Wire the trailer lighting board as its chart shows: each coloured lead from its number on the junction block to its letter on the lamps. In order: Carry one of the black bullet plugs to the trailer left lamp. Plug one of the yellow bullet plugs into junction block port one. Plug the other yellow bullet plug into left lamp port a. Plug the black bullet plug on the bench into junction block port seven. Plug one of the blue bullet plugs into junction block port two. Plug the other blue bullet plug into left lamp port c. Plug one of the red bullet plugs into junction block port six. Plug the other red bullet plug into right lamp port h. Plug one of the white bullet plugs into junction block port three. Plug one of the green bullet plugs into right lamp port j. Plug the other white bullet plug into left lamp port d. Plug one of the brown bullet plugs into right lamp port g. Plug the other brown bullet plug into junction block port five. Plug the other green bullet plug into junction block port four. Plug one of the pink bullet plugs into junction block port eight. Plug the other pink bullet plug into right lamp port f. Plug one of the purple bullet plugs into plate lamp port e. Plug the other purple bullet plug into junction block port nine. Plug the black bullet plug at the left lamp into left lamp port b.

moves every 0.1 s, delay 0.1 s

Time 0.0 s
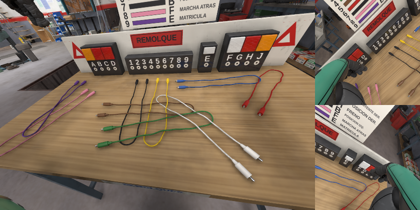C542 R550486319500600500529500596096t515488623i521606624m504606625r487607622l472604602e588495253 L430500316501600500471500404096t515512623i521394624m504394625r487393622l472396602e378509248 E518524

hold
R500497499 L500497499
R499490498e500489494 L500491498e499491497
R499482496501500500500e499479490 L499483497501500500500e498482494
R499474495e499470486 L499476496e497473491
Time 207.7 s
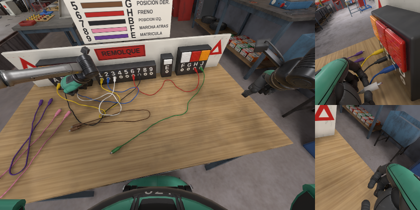C552 R587579328483597520577500564013t517527606i518567608m506543574r490540566l478539560e630533235 L403599353481593530596512524001t518465606i519444608m507454561r490456555l478458550e391535277 E500546

hold
hold
L499503503501501500500
L498507506501503500500
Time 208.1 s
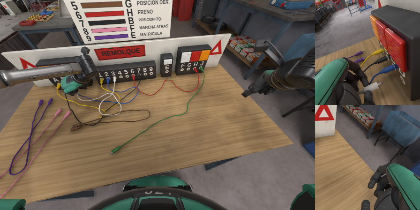C552 R587579328483597520577500564013t517527606i518567608m506543574r490540566l478539560e630533235 L403600353481593531596512524001t518465606i519444608m507454562r490456556l478458550e391535277 E500546

L497510509501504500500
L497509509501505500500
L497507508501504500500
L497505506
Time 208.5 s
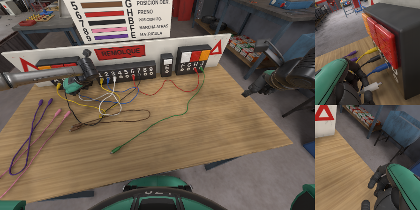C552 R587579328483597520577500564013t517527606i518567608m506543574r490540566l478539560e630533235 L402603357483593533598511519001t518465606i519444608m507454562r490456556l478458550e391536278 E500546

hold
hold
hold
L499499505
L498499510500501500500
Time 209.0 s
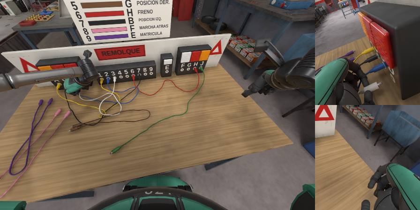C552 R587579328483597520577500564013t517527606i518567608m506543574r490540566l478539560e630533235 L401604358483593533598511518001t518465606i519444608m507454562r490456556l478458550e392537278 E500546

L498499512
L499500509
L499500506
L499500505
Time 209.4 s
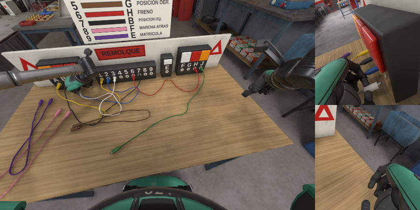C552 R587579328483597520577500564013t517527606i518567608m506543574r490540566l478539560e630533235 L401604362483593533598511517001t518465606i519444608m507454562r490456556l478458550e393537280 E500546

L499499505
L499500506
L499500507t502491496
L499499507t503490496i502510494
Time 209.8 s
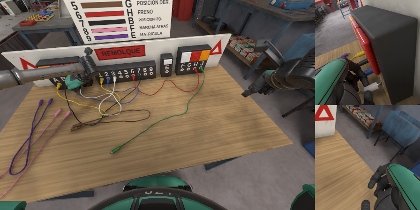C552 R587579328483597520577500564013t517527606i518567608m506543574r490540566l478539560e630533235 L400604364483593533598511517001t518465606i519444608m507454562r490456556l478458550e395537281 E500546

L499499507t504488494i502512492l501500501
L499499506500500500500t504486493i501514491
Lt505484491i500516489
L500499505t506482490i503517489
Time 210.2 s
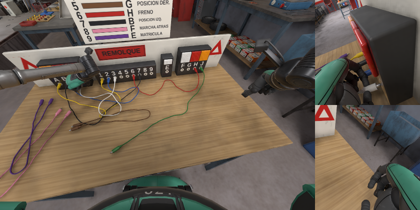C552 R587579328483597520577500564013t517527606i518567608m506543574r490540566l478539560e630533236 L400604365483593533598511517001t516465605i519444607m507454562r490456556l478458551e395537282 E500546

Lt506480488i504519487
hold
L501499502
L501499499t507480488
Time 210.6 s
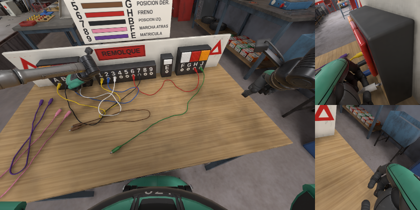C552 R587579328483596520577500564013t517527606i518567608m506543574r490540566l478539560e629533236 L400604365483593533598512517001t516465605i519444607m507454562r490456556l478458551e395537282 E500546

L501500496
L501499491
L503494483500498500500
L505490477499496500500t502484492i503515491r500500499l500500499
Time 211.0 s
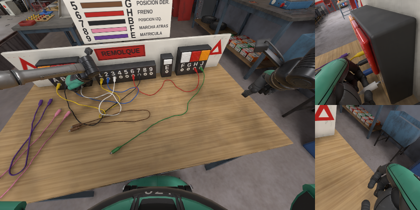C552 R587579328483597520577500564013t517527606i518567608m506543574r490540566l478539560e630533235 L400604362483593533598512517001t519465605i519444607m507454562r490456556l478458551e393537279 E500546

L507488476499494500500t501489495i502511494m500500499
L506489480499495500500
L503493488t502487493i502513491
Lt502485492i502515490m500500501
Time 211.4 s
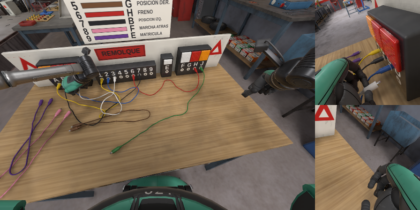C552 R587579328483597520577500564013t517527606i518567608m506543574r490540566l478539560e629533235 L403600354481593532597512523001t519465606i519444608m507454562r490457555l478458550e391536277 E500546

L500500499500499500500l500500501
Lt502483491i502517489
Lt502488494i501513492
L501500500499500500500t502490496i501511494l501500500
